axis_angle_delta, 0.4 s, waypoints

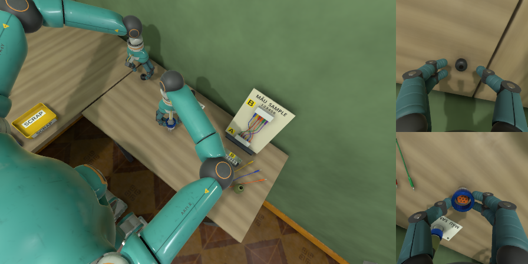R 499 15 70, -5 -4 -100, -70 72 1, 35, tips 0 -26 145, 12 26 146, -12 26 146. L 595 295 50, 0 0 -100, -27 96 0, 54, tips 0 36 146, 12 -35 147, -12 -35 147. Camera 235 -237 794, 38 18 -91, 65 -75 12

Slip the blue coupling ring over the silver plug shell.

right position: 0.0 0.0 -1.1; rotation: -0.71 0.70 0.00 1.8; gripper: 2.0; thumb: 0.0 1.5 -0.4; index: 0.0 -1.2 -0.3; middle: 0.0 -1.2 -0.3
left position: 0.0 0.0 0.0; gripper: 5.4; thumb: 0.0 0.0 0.0; index: 0.0 0.0 0.0; middle: 0.0 0.0 0.0
